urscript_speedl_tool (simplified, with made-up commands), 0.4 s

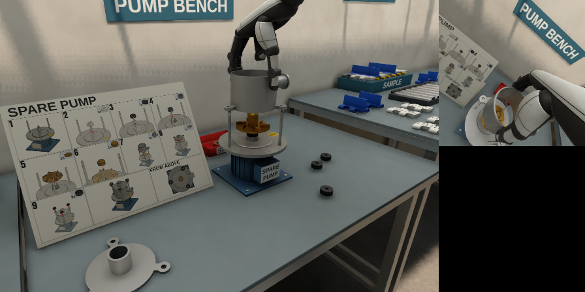R 87 142 743, 1 100 0, -60 0 80, 112, tips 21 1 177, 34 134 178, 9 134 178, -14 60 80, -31 60 72. Base. Camera 426, -1 41 91, 100 1 0

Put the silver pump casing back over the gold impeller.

speedl(in_tool([0.000, -0.002, 0.073, 0.00, 0.00, 0.00]), a=5)
rq_move(73)
set_thumb([0.000, 0.000, 0.000])
set_index([0.000, 0.000, 0.000])
set_middle([0.000, 0.000, 0.000])
set_ring([0.000, 0.000, 0.000])
set_little([0.000, 0.000, 0.000])
set_base([0.000, 0.000, 0.000])
